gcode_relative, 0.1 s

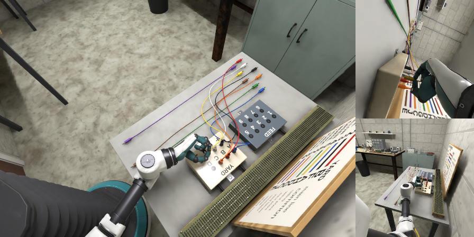R 507 -461 78, 20 -94 -27, 98 17 14, 0, tips 16 39 106, 19 53 108, 6 45 63, -10 43 56, -22 42 51. Base. Camera 292 -471 694, 40 25 -88, 45 -89 -5

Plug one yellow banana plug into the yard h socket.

G91 G1 X-0.8 Y-0.6 Z-3.5
